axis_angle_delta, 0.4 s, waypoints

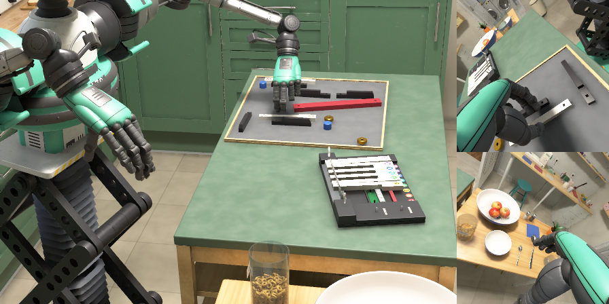R 402 -332 339, 1 0 -100, 100 1 1, 96, tips 15 -12 123, 21 106 124, 4 106 125, -13 107 122, -28 104 102. L 299 570 49, 1 1 -100, -32 95 0, 20, tips 15 -29 125, 24 -64 126, 6 -64 125, -10 -40 66, -22 -39 60. Base. Camera 1086 -1215 915, -42 78 -46, 89 45 -4

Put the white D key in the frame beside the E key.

right position: 0.0 0.0 0.0; thumb: 0.0 0.0 0.0
left position: -1.9 -0.7 0.1; rotation: -0.48 0.88 0.00 0.5; gripper: 2.0; thumb: 0.0 0.0 0.0; index: 0.0 0.1 0.0; middle: 0.0 0.0 0.0; ring: 0.0 0.0 0.0; little: 0.0 0.0 -0.1
base: 0.0 0.0 0.0
